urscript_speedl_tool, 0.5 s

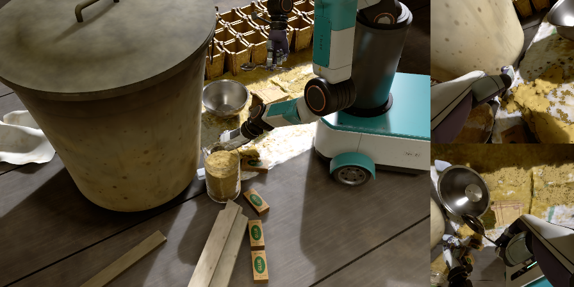R 149 978 1298, -24 30 -92, 16 95 27, 0, tips 16 41 121, 24 53 121, 7 55 122, -8 29 64, -17 31 56. L 1 1157 1041, -3 100 -1, 100 3 -2, 11, tips 64 -81 73, 21 -103 119, 4 -112 121, -12 -105 120, -33 -80 107. Camera 1204, -3 72 69, 100 4 0

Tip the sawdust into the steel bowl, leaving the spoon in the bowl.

speedl(in_tool([0.002, 0.000, 0.001, 0.00, 0.00, 0.00]), a=5) # right
rq_move(255) # right
set_thumb([0.000, 0.000, 0.000]) # right
set_index([0.000, 0.000, 0.000]) # right
set_middle([0.000, 0.000, 0.000]) # right
set_ring([0.000, 0.000, 0.000]) # right
set_little([0.000, 0.000, 0.000]) # right
speedl(in_tool([-0.003, -0.002, 0.032, 0.00, 0.00, 0.02]), a=5) # left
rq_move(225) # left
set_thumb([0.000, 0.000, 0.000]) # left
set_index([0.000, 0.000, 0.000]) # left
set_middle([0.000, 0.000, 0.000]) # left
set_ring([0.000, 0.000, 0.000]) # left
set_little([0.000, 0.000, 0.000]) # left
